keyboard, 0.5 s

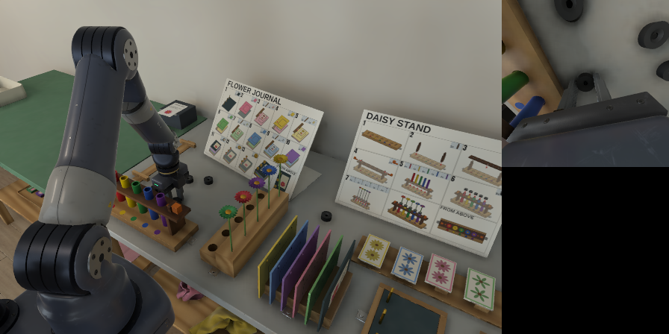R -256 714 781, 0 100 0, 54 0 84, 33. Base. Camera 727, -1 60 80, 100 2 0

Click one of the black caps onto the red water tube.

> a1 r14 x12
